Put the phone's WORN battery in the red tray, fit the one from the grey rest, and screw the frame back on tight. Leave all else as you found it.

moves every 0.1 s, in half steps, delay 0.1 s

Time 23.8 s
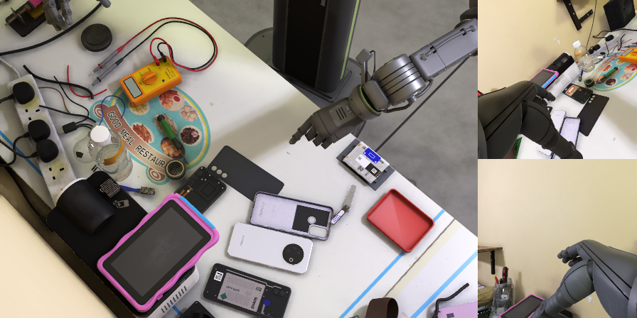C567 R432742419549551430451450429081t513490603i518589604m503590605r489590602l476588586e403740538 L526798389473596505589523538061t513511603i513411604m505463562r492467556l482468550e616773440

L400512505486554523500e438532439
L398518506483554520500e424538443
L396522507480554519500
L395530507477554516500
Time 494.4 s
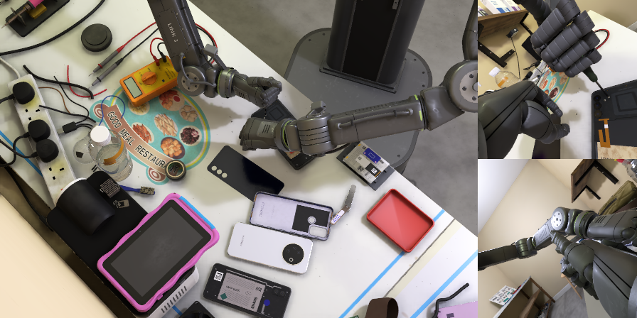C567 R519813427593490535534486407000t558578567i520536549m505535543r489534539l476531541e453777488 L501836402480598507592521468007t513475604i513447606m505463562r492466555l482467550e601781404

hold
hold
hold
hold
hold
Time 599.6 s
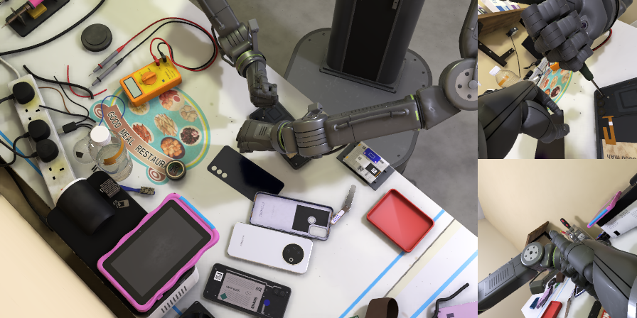C567 R518810411577488438437483425000t559578567i520536549m505535543r489534538l476531540e469798517 L499836401481598507592521468006t512474605i513447605m506463562r492466555l482467550e599780404

R460508478506632498500e714618529
R456508484506634498500e718596482
R455508491505634496500
R459508495503626497500
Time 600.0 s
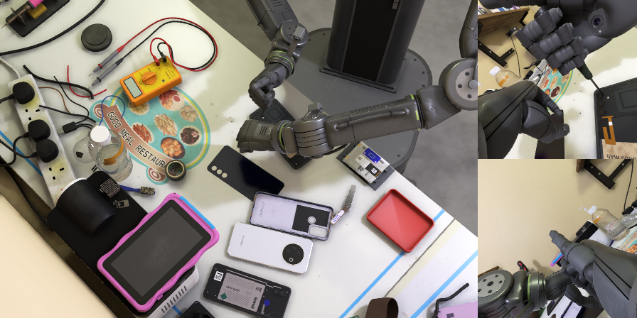C567 R509811406512488401402484490000t559578567i520536549m505535543r489534538l476531540e505816518 L500836401481598507592521468006t512474605i513447605m506463562r492466555l482467550e599780404

R474506500501590497500
R490504502502548499500
R497504503
hold
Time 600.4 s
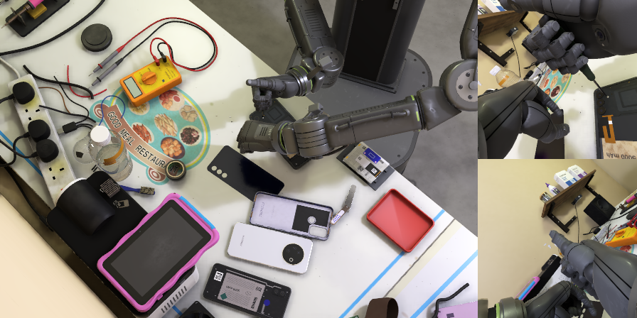C567 R503812406465489407408485536000t559578567i520536549m505535543r489534538l476531540e521819509 L500836401480598507592521468006t512474605i513447605m506463562r492466555l482467550e599780404

R501504502
R501504502
hold
hold
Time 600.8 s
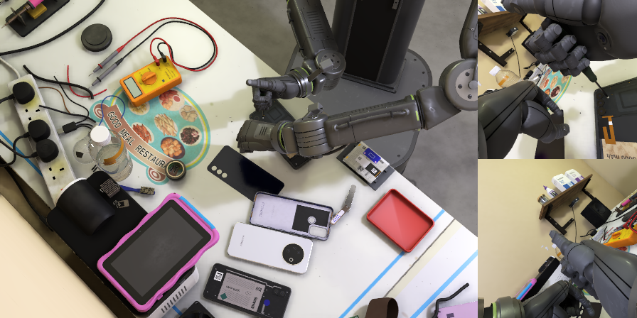C567 R503813406464490407408485537000t559578567i520536549m505535543r489534538l476531540e522819508 L500836401481598507592521468006t512474605i513447605m506463562r492466555l482467550e599780404

hold
R501502502
R503504503
R505504502500490500500
R508504503500480500500
R512504502499470498500
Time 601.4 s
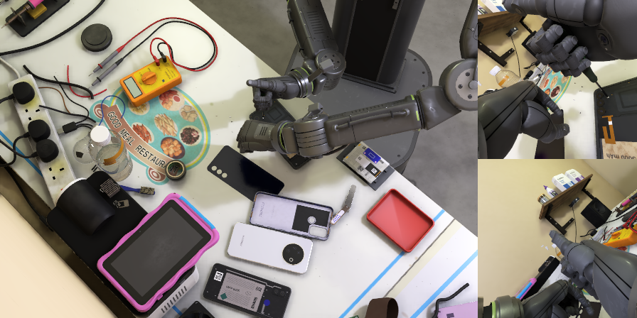C567 R503813406467490406407485535000t559578567i520536549m505535543r489534539l476531541e520819510 L500836401480598507592521468006t512474605i513447605m506463562r492466555l482467550e599780404

R514504503497462499500
R519504503497452499500
R522504506498444501500
R523504508500434500500e393474540
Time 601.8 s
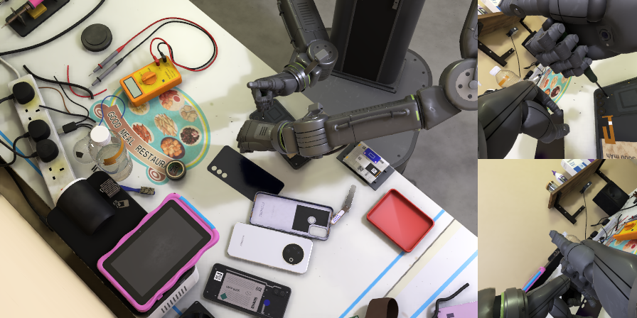C567 R506813405489490401402485512000t559578567i520536549m505535543r489534539l476531541e510817516 L500836401480598507592521468006t512474605i513447605m506463562r492466555l482467550e599780404

R526504511500428500500e376464535
R526504515499422498500
R527502517497418499500
R526502520497416499500
